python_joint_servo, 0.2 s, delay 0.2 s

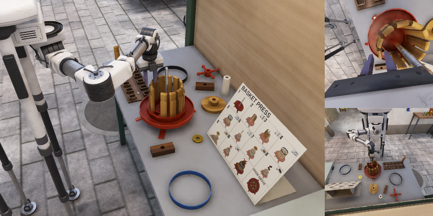R joints 74 94 -85 124 96 -92 -41, 630 -79 981, 0 0 -100, 100 3 0, 30. Torso joints 683. Base. Camera 292 -1204 1798, 25 72 -64, 94 -34 -1
arm.servo_j([1.287, 1.635, -1.490, 2.167, 1.669, -1.598, -0.714])
arm.gripper.move(0.030)
torso.move(0.683)
base.move(0.000, 0.000, 0.000)

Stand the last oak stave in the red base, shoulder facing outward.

arm.servo_j([1.099, 1.643, -1.482, 2.216, 1.682, -1.595, -0.728])
torso.move(0.685)
